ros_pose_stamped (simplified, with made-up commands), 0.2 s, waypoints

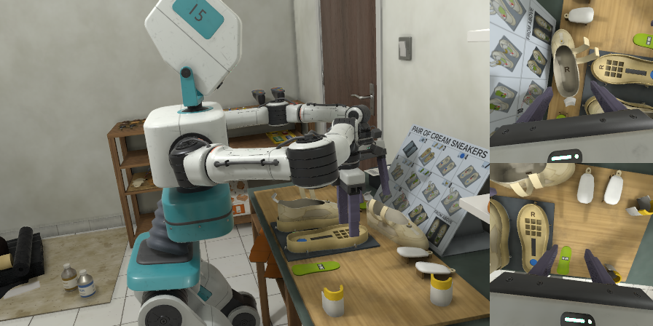R 430 -196 134, 0 1 -100, -1 -100 -1, 68. L 590 17 117, 7 -24 -97, -95 -30 1, 96. Base. Camera 83 -1161 635, 9 95 -29, 99 -12 -10
right_pose: {position: {x: 0.4297, y: -0.1961, z: 0.1344}, orientation: {x: -1.000, y: 0.005, z: -0.001, w: 0.003}}
right_gripper: {position: 0.0681}
left_pose: {position: {x: 0.5897, y: 0.0171, z: 0.1172}, orientation: {x: 0.800, y: -0.587, z: 0.099, w: 0.078}}
left_gripper: {position: 0.0961}
base: {forward: 0.0000, left: 0.0000, turn_left: 0.000}

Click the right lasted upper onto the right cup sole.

right_pose: {position: {x: 0.4312, y: -0.2485, z: 0.1304}, orientation: {x: -1.000, y: 0.009, z: -0.002, w: -0.001}}
left_pose: {position: {x: 0.6031, y: -0.0033, z: 0.1081}, orientation: {x: 0.801, y: -0.583, z: 0.112, w: 0.081}}
base: {forward: -0.0001, left: 0.0000, turn_left: 0.000}
